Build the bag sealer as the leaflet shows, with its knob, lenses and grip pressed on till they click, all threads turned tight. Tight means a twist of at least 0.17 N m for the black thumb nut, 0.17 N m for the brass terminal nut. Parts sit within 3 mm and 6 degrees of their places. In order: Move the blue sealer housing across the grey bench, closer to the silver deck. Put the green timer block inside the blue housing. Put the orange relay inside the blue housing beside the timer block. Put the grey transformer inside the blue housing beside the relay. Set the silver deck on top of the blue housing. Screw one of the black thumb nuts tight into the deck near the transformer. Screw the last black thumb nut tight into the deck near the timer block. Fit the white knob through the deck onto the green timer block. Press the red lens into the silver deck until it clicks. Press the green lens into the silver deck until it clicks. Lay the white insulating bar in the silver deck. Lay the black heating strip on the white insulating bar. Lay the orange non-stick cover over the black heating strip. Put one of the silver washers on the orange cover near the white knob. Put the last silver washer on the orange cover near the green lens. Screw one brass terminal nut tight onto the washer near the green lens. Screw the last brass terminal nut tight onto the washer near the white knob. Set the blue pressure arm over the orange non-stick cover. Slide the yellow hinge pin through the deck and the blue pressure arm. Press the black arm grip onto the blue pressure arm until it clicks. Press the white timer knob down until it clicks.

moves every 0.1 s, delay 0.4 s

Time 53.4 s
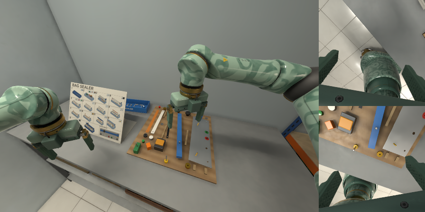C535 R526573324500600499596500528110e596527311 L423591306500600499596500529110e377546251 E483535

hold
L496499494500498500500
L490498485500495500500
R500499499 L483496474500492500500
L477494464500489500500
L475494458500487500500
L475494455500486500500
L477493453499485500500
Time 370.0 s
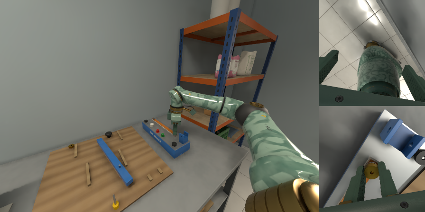C520 R524588377500600500464500407023e583540335 L408592195506600495526504596110e406540125 E454520

R501500499499555501500
R501500499499556501500
R500500499499556501500
R500500499499555501500
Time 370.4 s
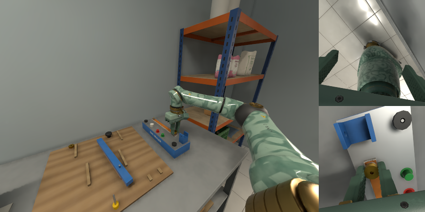C520 R524588377500600500406500465023e582541335 L408592195506600495526504596110e406540125 E454520

R500500499499555501500e501499500
R500500499499556501500
R500500499499556500500
R500500499499555500500
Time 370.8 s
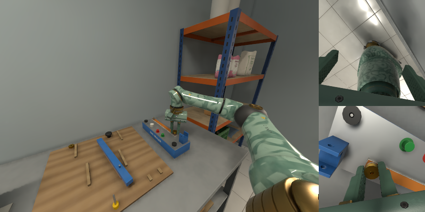C520 R524588377500600500411500546023e582542335 L408592195506600495526504596110e406540125 E454520

R500500499499555501500
R500500499499556501500
R500500499499552500500
R500500499499532500500
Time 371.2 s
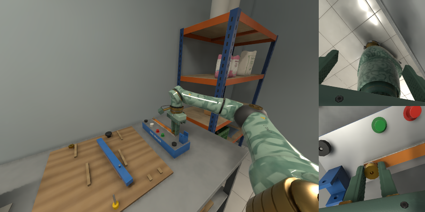C520 R524588377500600500474500597022e582542335 L408592195506600495526504596110e406540125 E454520

hold
R500499499500502501500
hold
hold
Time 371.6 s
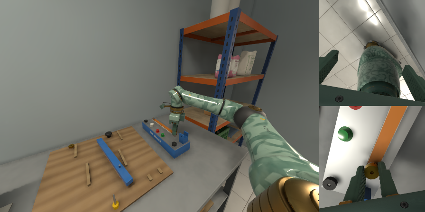C520 R524588377500600501549499587022e582543335 L408592195506600495526504596110e406540125 E454520

R500499499499500500510
R500499499499500500509
hold
hold
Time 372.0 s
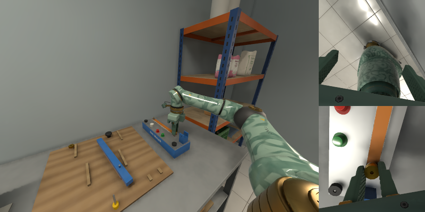C520 R524588376500600501553500585022e582543335 L408592195506600495526504596110e406540125 E454520

R501500500501496500500
R500500500501476500500
R500500500500456500500e501495500
R500499500500447500500
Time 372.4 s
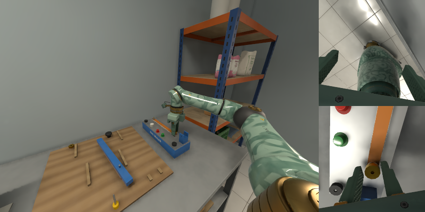C520 R524588376500600500553500585031e582543335 L408592195506600495526504596110e406540125 E454520

R500499500501445500500
R501499500501444500500
R501499500501444500500
R500499500500444500500
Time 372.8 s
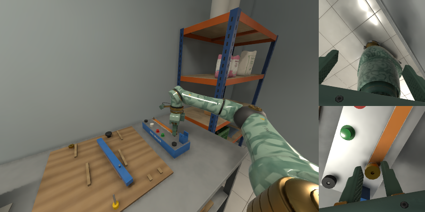C520 R524587376500600500511500599031e583541335 L408592195506600495526504596110e406540125 E454520

R500500499500444499500
R500499499501445500500
R501499500501445500500
R501500500501444500500e501496500
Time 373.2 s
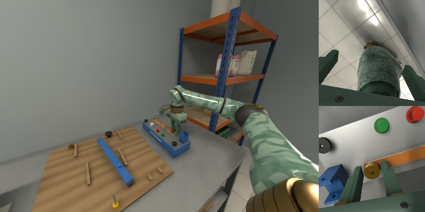C520 R524587376500600500433500575031e583541335 L408591195506600495526504596110e406540125 E454520

R500500500501444500500
R500499500501445500500
R501499499500444499500
R501499500500444499500
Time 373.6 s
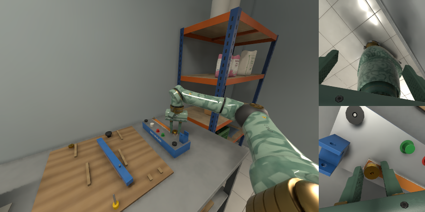C520 R524587376500600500400500501031e583540335 L408591195506600495526504596110e406540125 E454520

R500499500501445500500
R500499500501445500500e502495500
R501500499500444500500
R500499500500444500500
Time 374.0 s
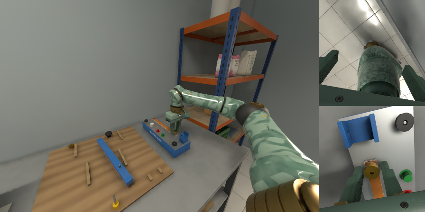C520 R524587376500600500433500426031e583539335 L408591195506600495526504596110e406540125 E454520

R500500500500444500500
R500499500501445500500
R501499499501448500500
R501500499500467499500
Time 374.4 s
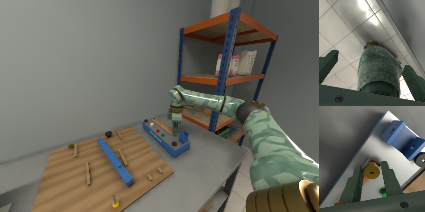C520 R524587376500600500510500401031e583538335 L408592195506600495526504596110e406540125 E454520

hold
R500499500500499500500
R500499500500500500469
hold
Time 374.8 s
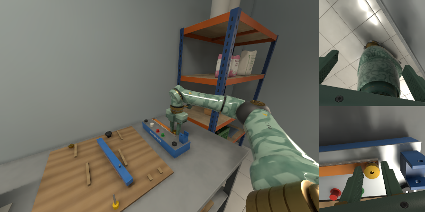C520 R524587376499600500577501436031e583538334 L408592195506600495526504596110e406540125 E454520

hold
hold
R501500500500504500500
R501500500500524500500
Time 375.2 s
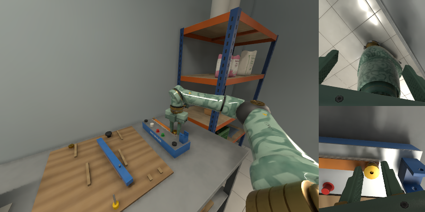C520 R524587376500600500579500439023e582538335 L408592195506600495526504596110e406540125 E454520

R500500500500544501500
R500500500500553501500e501501501
R500500500500555501500
R500500500500556501500
